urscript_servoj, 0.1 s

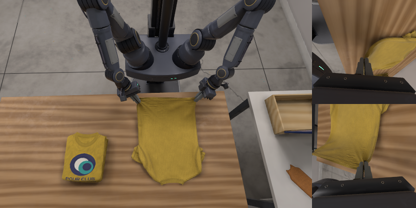R joints -9 11 -19 136 31 24 132, 346 -164 922, 24 44 -87, 19 -90 -40, 3. L joints 11 11 3 135 21 22 -123, 349 160 922, 23 -44 -87, 97 0 26, 3. Torso joints 509. Base. Camera 750 -150 1892, -36 8 -93, 7 100 6
servoj([-0.1525, 0.1925, -0.3354, 2.3706, 0.5459, 0.4227, 2.3025]) # right
rq_move(248) # right
servoj([0.1912, 0.1960, 0.0534, 2.3605, 0.3644, 0.3887, -2.1441]) # left
rq_move(249) # left
set_torso([0.509])
set_base([0.000, 0.000, 0.0000])

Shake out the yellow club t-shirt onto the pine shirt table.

servoj([-0.0774, 0.2704, -0.2970, 2.4089, 0.6369, 0.3646, 2.1843]) # right
rq_move(245) # right
servoj([0.2185, 0.2728, 0.0495, 2.3960, 0.3681, 0.3245, -2.1724]) # left
rq_move(255) # left
set_base([0.000, 0.000, -0.0005])
